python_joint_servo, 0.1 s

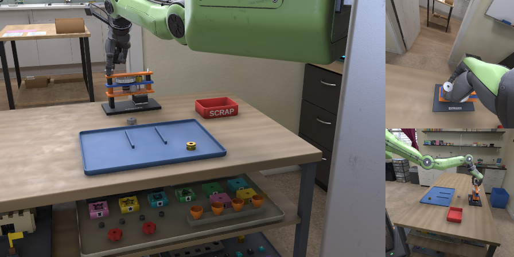R joints 53 21 45 -70 48, 712 -404 987, 13 22 -97, 55 -83 -11, 15, tips 15 26 125, 15 68 125, 7 44 73, -10 40 65. Torso joints 785. Base. Camera -135 445 1245, 51 -78 -36, -84 -54 -1
arm.servo_j([0.930, 0.362, 0.792, -1.213, 0.835])
arm.gripper.move(0.015)
arm.move_thumb(0.015, 0.026, 0.125)
arm.move_index(0.015, 0.068, 0.125)
arm.move_middle(0.007, 0.044, 0.073)
arm.move_ring(-0.010, 0.040, 0.065)
torso.move(0.785)
base.move(0.000, 0.000, 0.000)

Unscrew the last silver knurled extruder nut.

arm.servo_j([0.745, 0.382, 1.052, -1.172, 1.270])
arm.gripper.move(0.012)
arm.move_thumb(0.015, 0.028, 0.125)
arm.move_index(0.015, 0.067, 0.125)
arm.move_middle(0.007, 0.044, 0.074)
arm.move_ring(-0.010, 0.040, 0.066)
